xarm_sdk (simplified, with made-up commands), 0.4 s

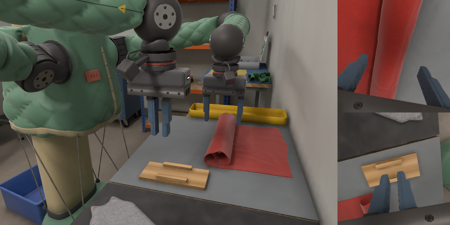R 618 -384 134, 0 0 -100, -99 -10 0, 13. L 688 -133 76, 0 0 -100, -99 -10 0, 78. Base. Camera 824 -785 332, -40 85 -34, 91 42 -2
right.set_servo_cartesian([618.2, -384.1, 133.6, 179.9, 0.0, -84.2])
right.set_gripper_position(100)
left.set_servo_cartesian([687.9, -133.0, 76.3, -180.0, 0.0, -84.2])
left.set_gripper_position(603)
base.move(0.0, 0.0, 0.0)

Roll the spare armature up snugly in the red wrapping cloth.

right.set_servo_cartesian([618.3, -384.1, 133.5, 179.9, 0.1, -84.2])
left.set_servo_cartesian([689.9, -132.8, 42.9, -179.9, 0.0, -84.2])
left.set_gripper_position(561)
